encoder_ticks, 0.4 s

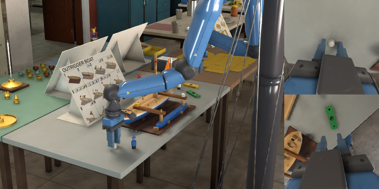R joints 8 -17 121 -3 -100 32, 341 -261 150, 7 -5 -100, -64 -77 0, 32. L joints 39 10 71 0 -81 -40, 394 473 26, -1 0 -100, -2 -100 0, 34. Torso joints 824. Base. Camera -597 1958 901, 47 -81 -35, -87 -50 0
2136,1857,3424,2018,912,2407,32,2494,2162,2852,2045,1127,1592,34,824,0,0,2048

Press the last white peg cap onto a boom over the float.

2136,1857,3424,2018,912,2407,32,2494,2169,2814,2045,1159,1593,34,824,0,0,2048
